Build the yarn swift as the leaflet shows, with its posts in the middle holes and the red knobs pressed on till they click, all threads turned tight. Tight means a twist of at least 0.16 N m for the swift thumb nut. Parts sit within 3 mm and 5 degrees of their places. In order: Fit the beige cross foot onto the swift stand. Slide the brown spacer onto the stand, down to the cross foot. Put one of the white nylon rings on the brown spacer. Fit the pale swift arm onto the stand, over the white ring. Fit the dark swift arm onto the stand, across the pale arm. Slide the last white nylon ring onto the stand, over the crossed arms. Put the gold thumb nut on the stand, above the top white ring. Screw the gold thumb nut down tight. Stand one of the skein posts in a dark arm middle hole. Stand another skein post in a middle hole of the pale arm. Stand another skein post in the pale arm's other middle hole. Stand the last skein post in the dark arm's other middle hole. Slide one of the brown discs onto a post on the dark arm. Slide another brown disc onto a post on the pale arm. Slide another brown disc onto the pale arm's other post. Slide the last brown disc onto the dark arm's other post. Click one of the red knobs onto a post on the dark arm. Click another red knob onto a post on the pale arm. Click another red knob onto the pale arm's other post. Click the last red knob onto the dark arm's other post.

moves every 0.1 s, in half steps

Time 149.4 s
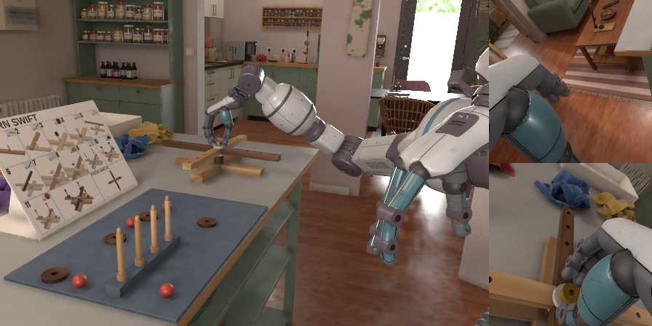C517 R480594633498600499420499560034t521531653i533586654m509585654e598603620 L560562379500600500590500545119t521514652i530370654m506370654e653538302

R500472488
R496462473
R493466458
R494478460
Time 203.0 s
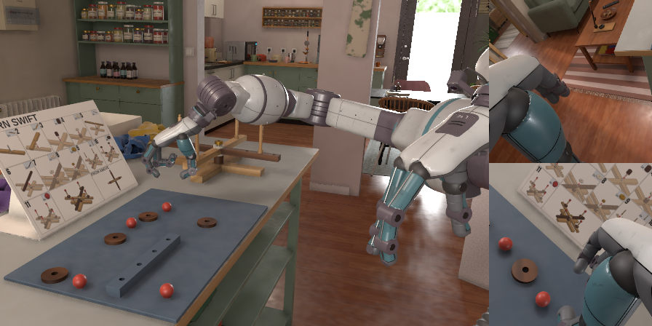C517 R452598530498600497400498504033t523521638i524595639m509554592e564560612 L560562379500600500590500545119t521514652i530370654m506370654e652538302

R441546420
R446550427497496501500e440470451
R460554448
R476550469
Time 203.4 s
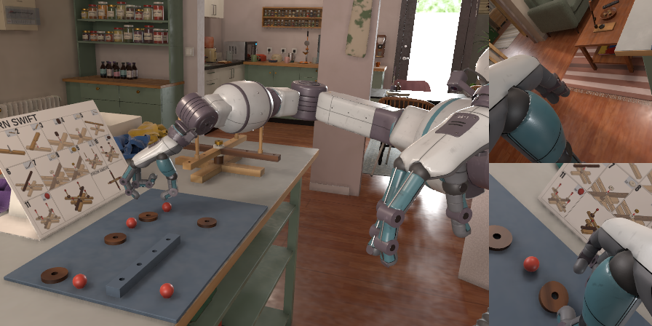C517 R442608516499600496400499502033t523521638i524595639m509554592e552553602 L560562379500600500590500545119t521514652i530370654m506370654e653538302

R490532490
hold
hold
hold
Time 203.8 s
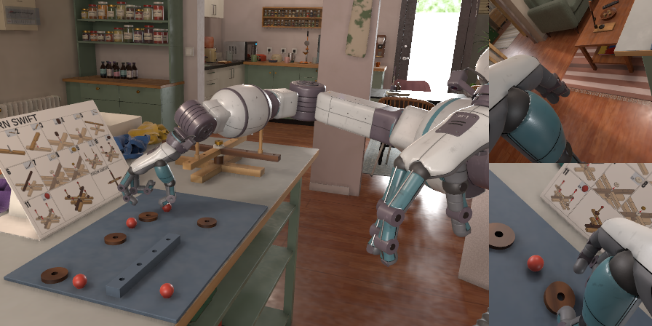C517 R442611516498600496400498502033t523521638i524595639m509554592e551553601 L560562379500600500590500545119t521514652i530370654m506370654e653538302

hold
hold
R499520497499500502500
R499540497
R498546499
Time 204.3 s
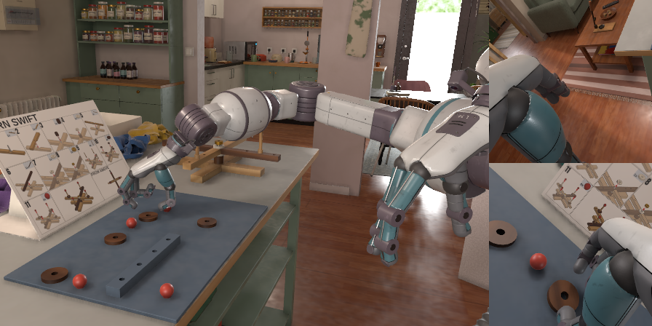C517 R441615515497600495400497502033t523521638i524595639m509554592e551554601 L560562379500600500590500545119t521514652i530370654m506370654e653538302

R498536499t501502496i501498497
R500528500t501505496i501495496
R502520501i501495497
R502512501t500503499i500496499
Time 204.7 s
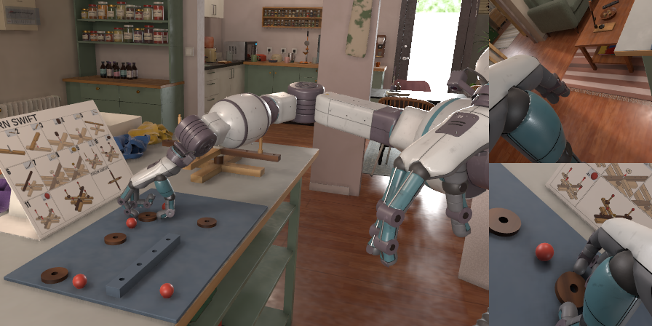C517 R441621515497600495400497502026t524526633i525591635m509554592e550554600 L560562379500600500590500545119t521514652i530370654m506370654e653538302

Ri500499500
Rt500505501i501492497m500500499
Rt501514499i503484494m500500496
Rt502521496i504479491
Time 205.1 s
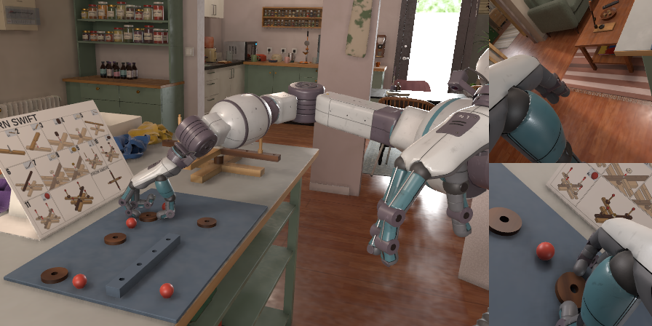C517 R441621515497600495400497502024t524526634i525588634m509554591e550554600 L560562379499600500590500545119t521514652i530370654m506370654e653538302

Rt502521495m500500496
R497504501t502523491i504478491m500500496
R497486501m500500496
R498460504i503477491m500500496
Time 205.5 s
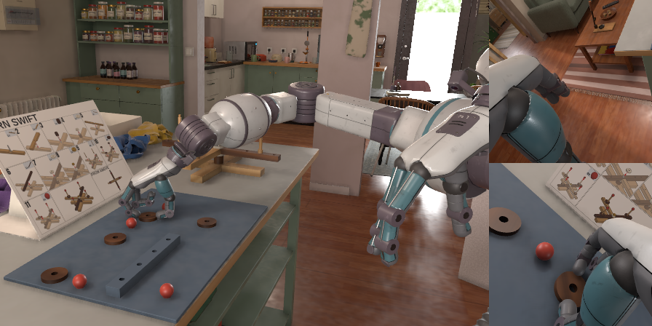C517 R441620515498600495400498502023t526528634i526589635m509554586e550554600 L560562379500600500590500545119t521514652i530370654m506370654e653538302

R500426513m500500496
R503404529
R503402549499502502500i504476489m500500496
R501416569500504500500
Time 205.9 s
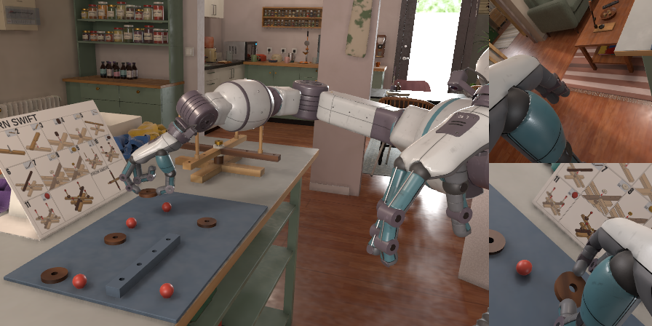C517 R441603520496600495400496502023t526528634i525588636m509555581e554553603 L560562379500600500590500545119t521514652i530370654m506370654e653538302

R500436589500506500500
R499446598500506500500m500501499
R500460605500506500500
R501468607500506500500
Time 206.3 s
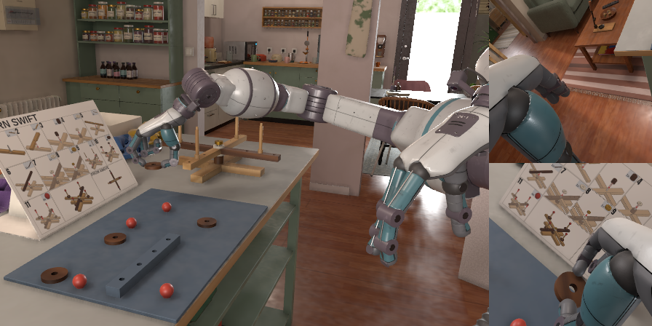C517 R441591540495600495400496506023t526528634i525588636m509555579e562557610 L560562379500600500590500545119t521514652i530370654m506370654e653538302

R502476608500506500500
R501476610500506500500
R501478610500506500500
R500478609500506500500
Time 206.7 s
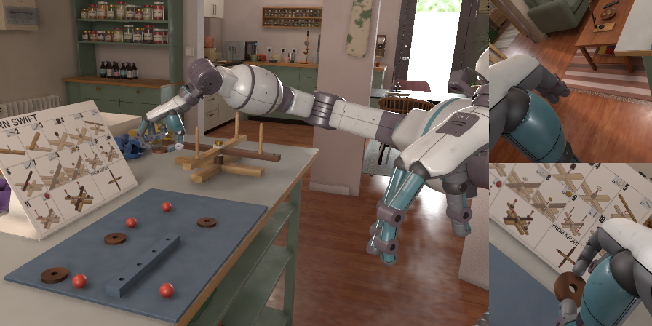C517 R442586562495600494401496510023t526528634i525588636m509555579e570564615 L560562379500600500590500545119t521514652i530370654m506370654e653538302

R500478609499506502500
R501478610499506502500e525514513 Le502500501
R501478610502506501500
R501476615502506501500
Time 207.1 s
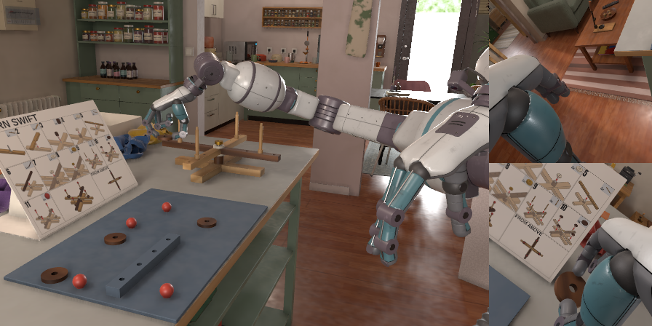C517 R442581584494600494401495514023t526528634i525588636m509555579e574567617 L560562379499600500590500545119t521514652i530370654m506370654e653538302

R500474616499506502500
R501476610500506500500t500521492
R501478610502506501500
R501478610502506501500
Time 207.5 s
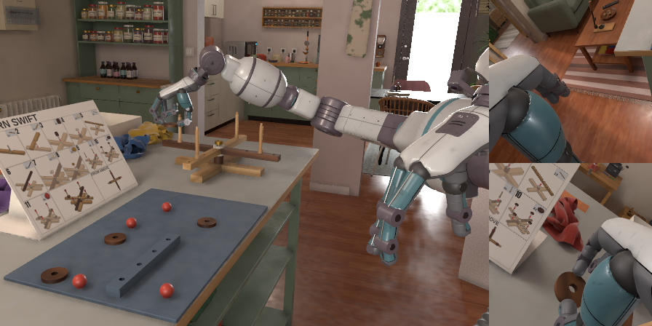C517 R442576607493600493402494518023t526528634i525588636m509555579e576569618 L560562379500600500590500545119t521514652i530370654m506370654e653538302

R501478610501506503500
R500476609501506503500
R500478609502506501500
R501480607502506501500
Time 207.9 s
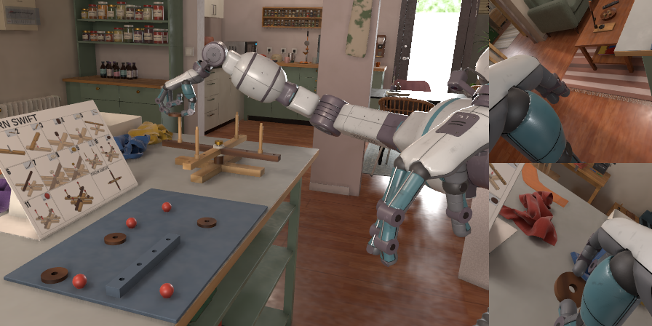C517 R442572630492599493403493522023t526528634i525588636m509555579e575567618 L560562379499600500590501545119t521514652i530370654m506370654e653538302

R502488601
R500500591
R500516564
R498526533
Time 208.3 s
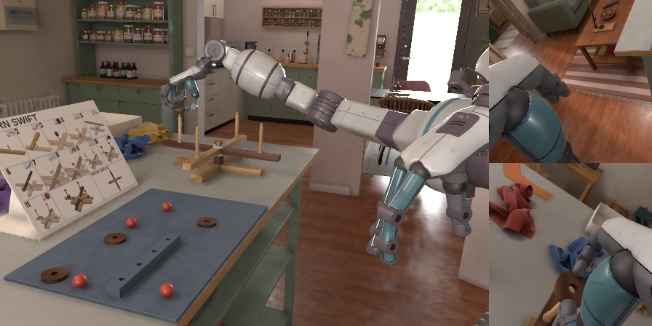C517 R443571648491599493403493523023t526528634i525588636m509555579e572564616 L560562379499600500590501545119t521514652i530370654m506370654e653538302

R499520511
R499508502
hold
hold
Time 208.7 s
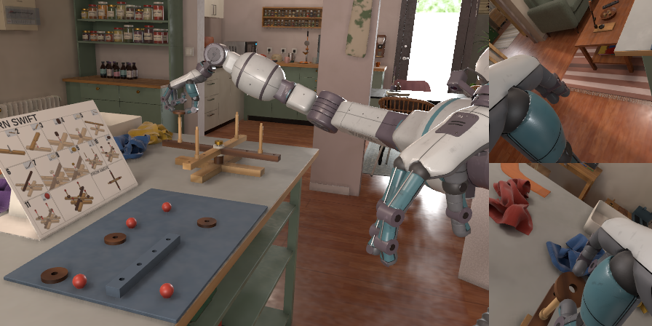C517 R442574650491599494403493523023t526528634i525588636m509555579e573565617 L560562379500600500590500545119t521514652i530370654m506370654e653538302

R499500497502500496500t499521491
R498500495505500496500
hold
hold
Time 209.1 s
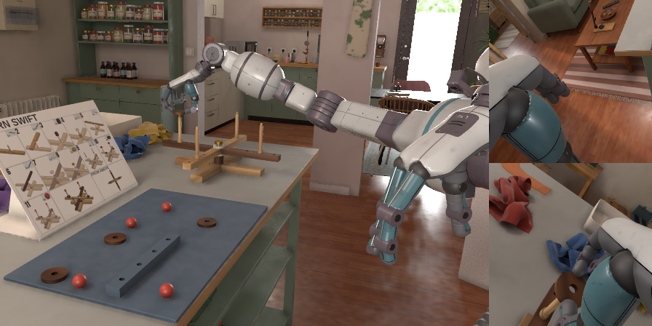C517 R442574649493600496403494523023t525528634i525588636m509555579e572564616 L560562379500600500590500545119t521514652i530370654m506370654e653538302

hold
hold
hold
R501502498
R501506498
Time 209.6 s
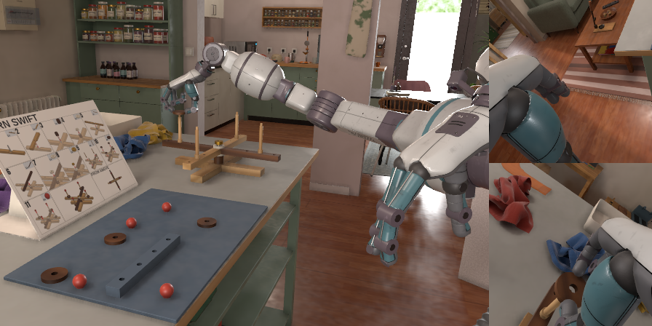C517 R442574649493600496403494523023t525528634i525588636m509555579e572564616 L560562379500600500590500545119t521514652i530370654m506370654e653538302

R502510501
R500512500
R500512500
R500512500
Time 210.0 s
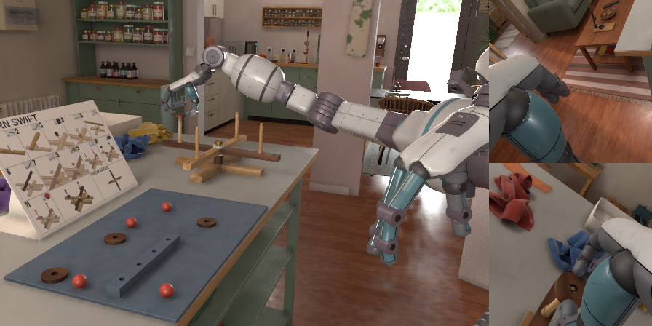C517 R442577649493600496403494523023t525528634i525588636m509555579e573565617 L560562379500600500590500545119t521514652i530370654m506370654e653538302

R500512500
R500512500
R500510500
hold
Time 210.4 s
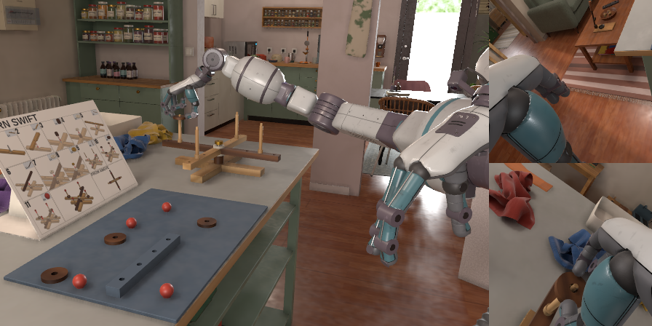C517 R442579649493600496403494523023t525528634i525588636m509555579e574566617 L560562379500600500590500545119t521514652i530370654m506370654e653538302

hold
hold
R500526500
R500554500
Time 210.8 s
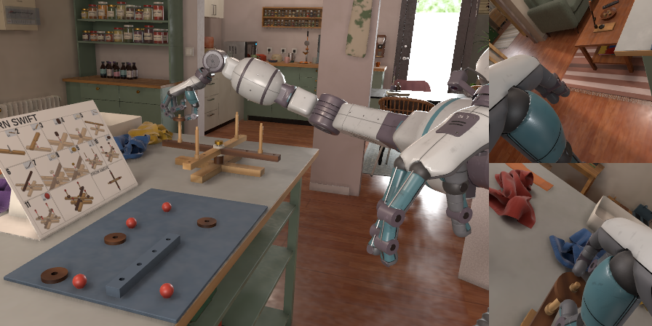C517 R443582649493600496403494523023t525528634i525588636m509555579e574567617 L560562379500600500590500545119t521514652i530370654m506370654e653538302

R501574503
R500572500e521516511
R501562498e518512510
R501546498500500500500
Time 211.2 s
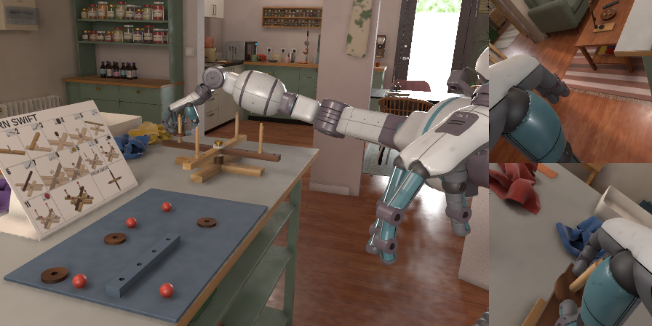C517 R442596649493600496403494523023t525528634i525588636m509555579e578570619 L560562379500600500590500545119t521514652i530370654m506370654e653538302

R500528500
hold
hold
hold
hold
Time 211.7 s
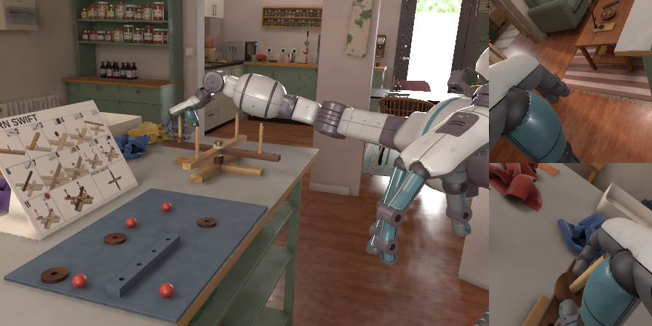C517 R442598649493600496403494523023t525528634i525588636m509555579e579572619 L560562379500600500590500545119t521514652i530370654m506370654e653538302

hold
R500498500t499511496i502487495
Rt499500500i500499500
Rt500499500i500501500
hold
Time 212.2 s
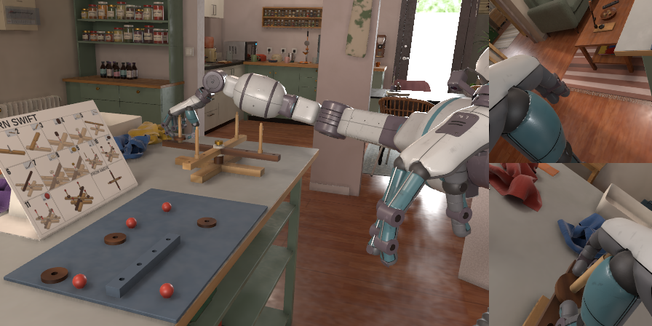C517 R443598649493600496403494523025t524527634i525589636m509555579e579572619 L560562379500600500590500545119t521514652i530370654m506370654e653538302

Rt501498500i500501500
R500494500i500502500
R500468500t500495503i499505501m500500501
R501438498t499495504i499506503m500499507
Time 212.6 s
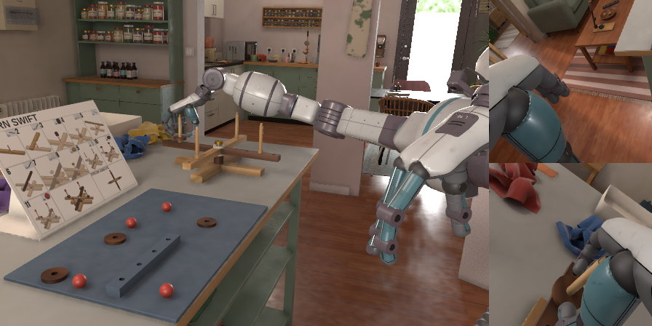C517 R442594649493600496403494523030t525523635i524592637m509555579e578571619 L560562379500600500590500545119t521514652i530370654m506370654e653538302

R501408494i499504503m500500507
R502394488501498498500t499499501m500500507
R508394465501496498500m500500507
R515408442501494498500m500499506
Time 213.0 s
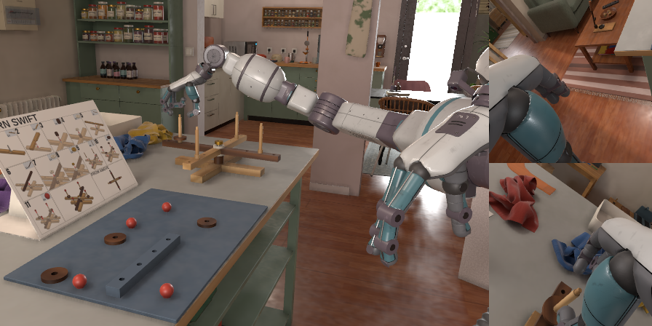C517 R444573644493600496403494522033t524521637i524595639m509555590e574566617 L560562379500600500590500545119t521514652i530370654m506370654e653538302

R523434417501492498500m500500504
R527458401501490498500m500500502
R530484391499488497500
R530498387498488499500
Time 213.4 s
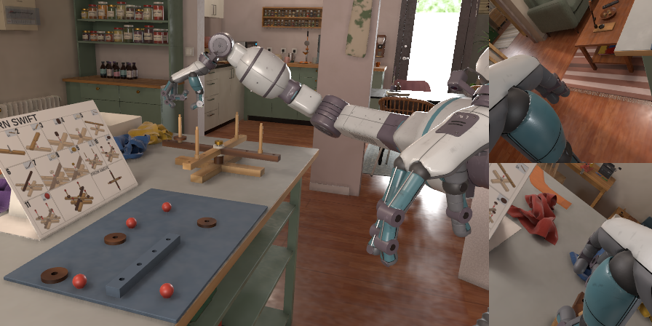C517 R449565624494600496401494515033t524521637i524595639m509554592e576568618 L560562379500600500590500545119t521514652i530370654m506370654e653538302

R531510385498488499500e521520511
R529514384499488497500
R531514385497488496500
R531514385496488498500
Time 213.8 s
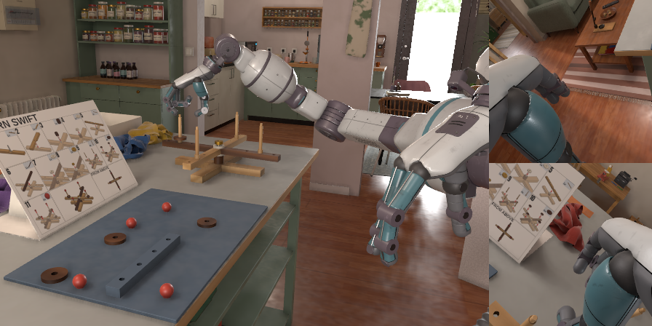C517 R455568601494600496400495507033t524521637i524595639m509554592e581573620 L560562379500600500590500545119t521514652i530370654m506370654e653538302

R531514385497488496500
R531516385499488497500
R529514384498488499500
R531514385496486498500
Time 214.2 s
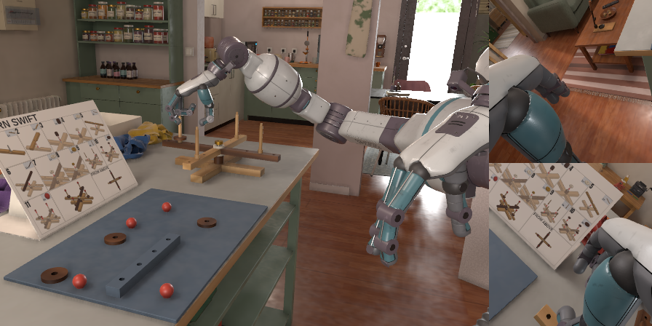C517 R462570578495600496400495499033t524521637i524595639m509554592e581575620 L560562379500600500590500545119t521514652i530370654m506370654e653538302

R531512385496486498500e496486500
R531514385499488497500e494482499
R531516385499488497500
R531512385498488499500
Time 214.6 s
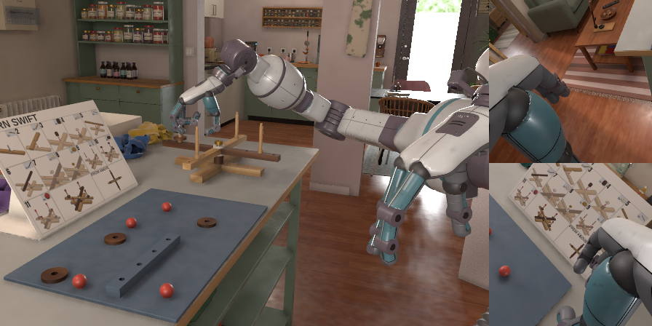C517 R468573555497600496401496490033t524521637i524595639m509554592e580572620 L560562379500600500590500545119t521514652i530370654m506370654e653538302

R531514385498488499500
R531514385498488499500
R530516387498488499500
R529524388498488499500
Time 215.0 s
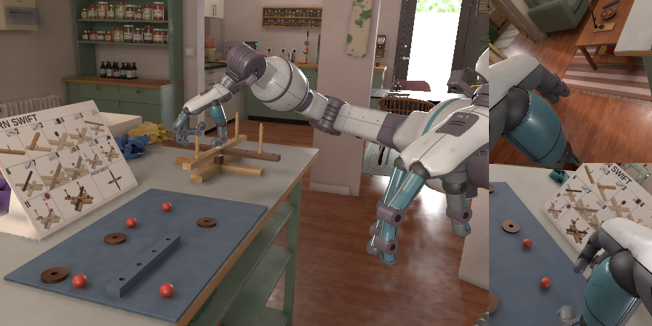C517 R474576532497600495402496483033t524521637i524595639m509554592e575568618 L560562379500600500590500545119t521514652i530370654m506370654e653538302

R529538393499488497500
R527552401499490497500
R523572417498490499500
R517590436497490501500
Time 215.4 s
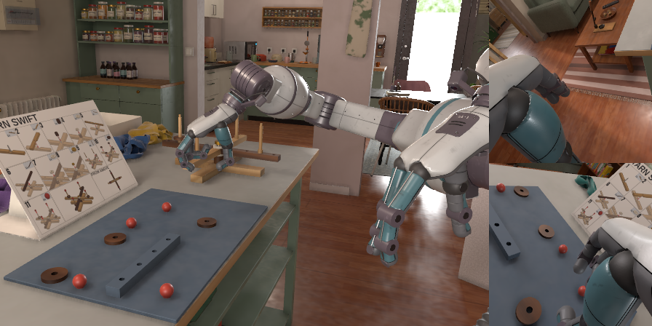C517 R479588513498600496403497475033t524521637i524595639m509554592e569563615 L560562379500600500590500545119t521514652i530370654m506370654e653538302

R510604460498492499500
R503608481498494499500
R501594494
R500572500
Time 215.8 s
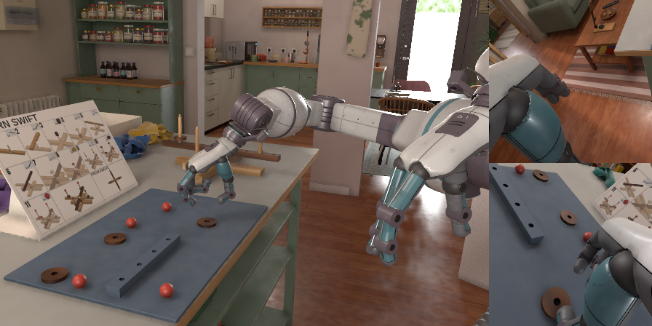C517 R480608508499600495404498472033t524521637i524595639m509554592e570565615 L560562379500600500590500545119t521514652i530370654m506370654e653538302

R501538503
R501516503
hold
R500500500
R500502500
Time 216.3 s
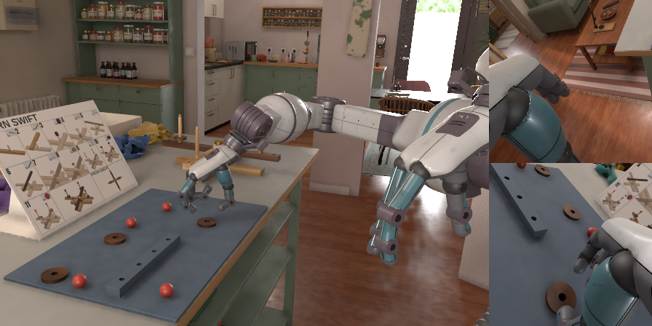C517 R480611509499600495404498472033t524521637i524595639m509554592e571566615 L560562379500600500590500545119t521514652i530370654m506370654e653538302

R498518499
R497536501
R497542501500498500500
R500536500t500502497i500498497
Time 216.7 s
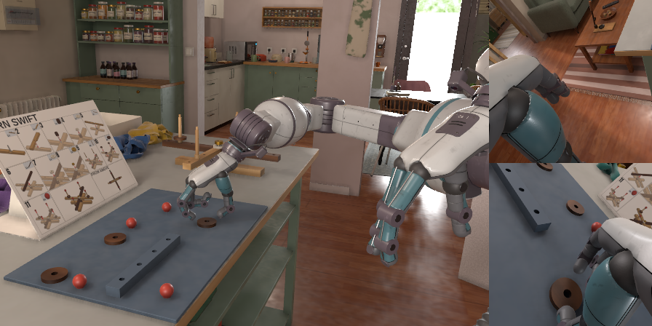C517 R480617509499600495404498472033t524521637i524595639m509554592e571567615 L560562379500600500590500545119t521514652i530370654m506370654e653538302

R500528500t500505496i501495496
R502522501i501495497
Ri501496499
R500506500t500502500i500499500
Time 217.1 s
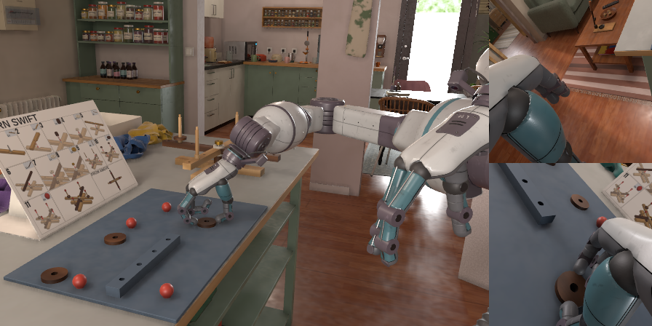C517 R480621509499600495404498471026t524526633i525591635m509554592e571567616 L560562379499600500590501545119t521514652i530370654m506370654e653538302

Rt501505501i501492497m500500499
Rt501514499i502484494m500500496
Rt502521496i504479491
Rm500500496
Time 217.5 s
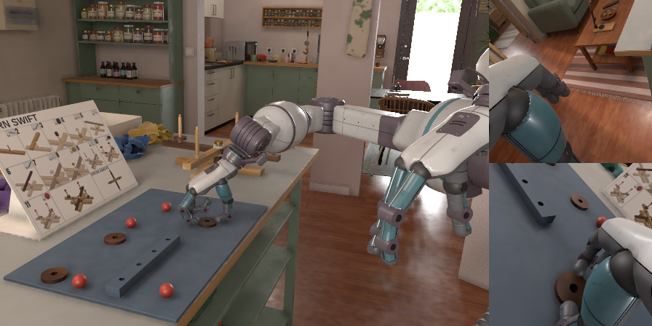C517 R480620509499600495404498471024t523527634i525587634m509554589e571567616 L560562379499600500590500545119t521514652i530370654m506370654e653538302

R499504502t503523491i504478492m500500496
R499484502m500500496
R500458504m500500496
R501424514m500500496
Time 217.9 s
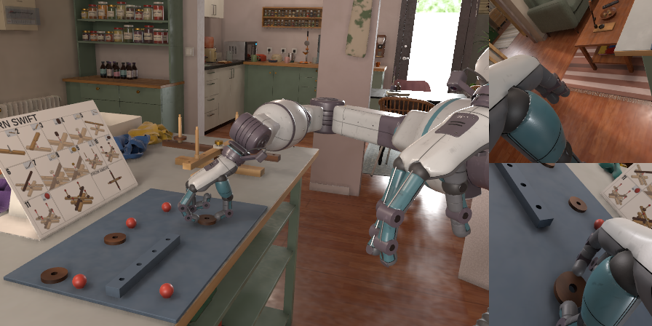C517 R480617509499600495404498471023t524527635i526587635m509555584e571567616 L560562379500600500590500545119t521514652i530370654m506370654e653538302

R503404531
R504402555m500500496e529512518
R507416575e538518518
R508438593
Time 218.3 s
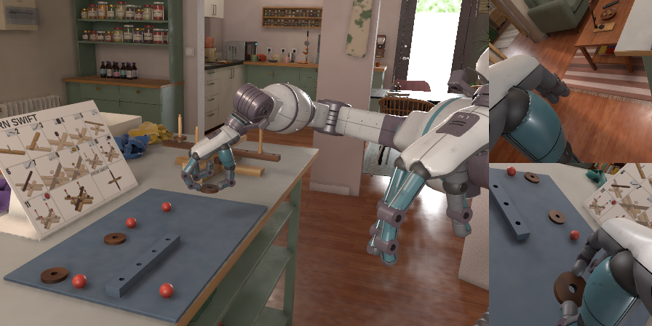C517 R481598519498600495404497471023t524527634i526587635m509555580e577570619 L560562379499600500590500545119t521514652i530370654m506370654e653538302

R508452602t503523490m500501499
R509464609
R508472614
R510480615
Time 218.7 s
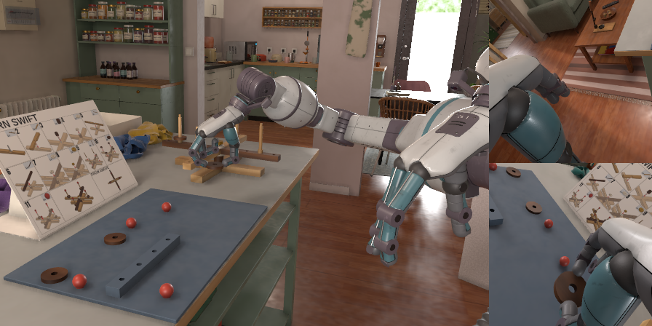C517 R483590541498600494404497471024t524527634i526587635m509555579e588580623 L560562379500600500590500545119t521514652i530370654m506370654e653538302

R510480615e549540511
R511482613e545534509
R510480615e537524507
R510482615503502499500
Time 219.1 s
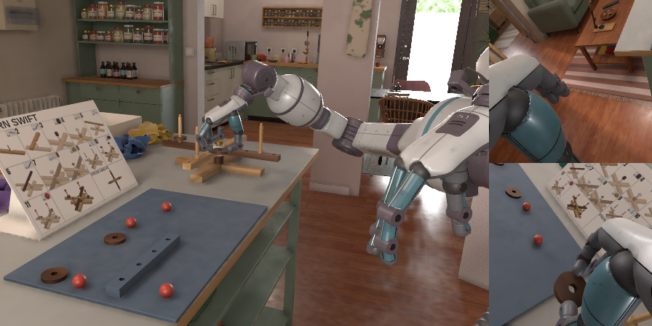C517 R485586564498600494404497471024t524527634i526587635m509555579e598588624 L560562379500600500590500545119t521514652i530370654m506370654e653538302

R508480614503504499500
R509480612500510500500
R509480612500514500500
R510480615500518500500
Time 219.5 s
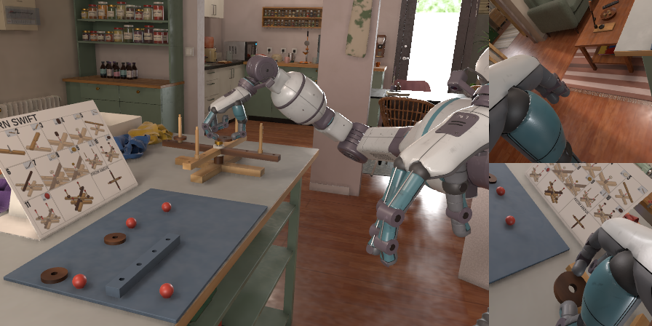C517 R487582587498600494403496477024t524527634i526587635m509555579e603593625 L560562379500600500590500545119t521514652i530370654m506370654e653538302

R508478614500520500500e517506502
R510480615502520501500e519504503
R509480612502520501500e512502502
R509480612502520501500e506500501
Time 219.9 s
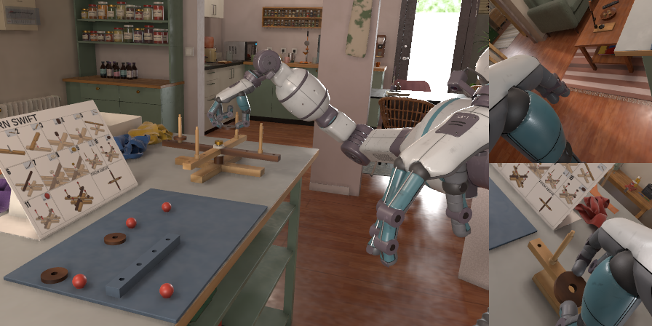C517 R489578610496600494401495490024t524527634i526587635m509555579e606594625 L560562379500600500590500545119t521514652i530370654m506370654e653538302

R508480614502520501500e504496502
R510480615502520501500e501490503
R510480615502520501500
R509478612501522503500
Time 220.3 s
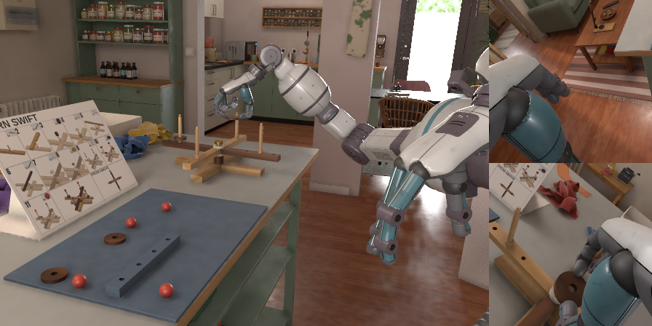C517 R492574634494600494400494503024t524527634i526587635m509555579e607593625 L560562379499600500590501545119t521514652i530370654m506370654e653538302

R509480612501522503500
R508480614502520501500t504524490i503479492
R508482611502518501500
R508492607502514501500
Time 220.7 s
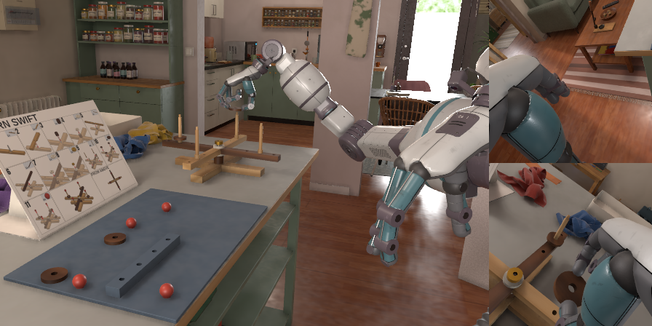C517 R494570657492599493402494517024t525527634i526587635m509555579e604590625 L560562379500600500590500545119t521514652i530370654m506370654e653538302

R507502595502510501500e490480501
R505518566e500486504
R501526535
R500520513
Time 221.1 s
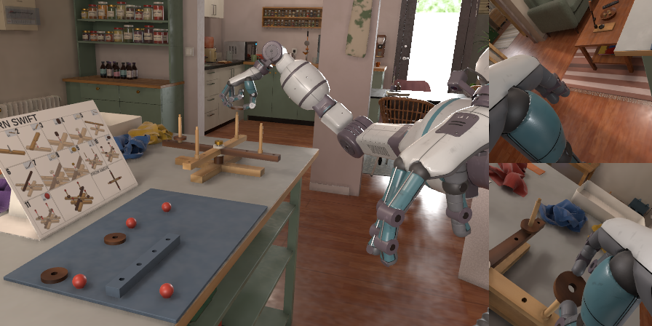C517 R495573671492599493402493521024t525527634i526587635m509555579e603587626 L560562379500600500590500545119t521514652i530370654m506370654e653538302

hold
hold
R500500500503500499500
R500500500
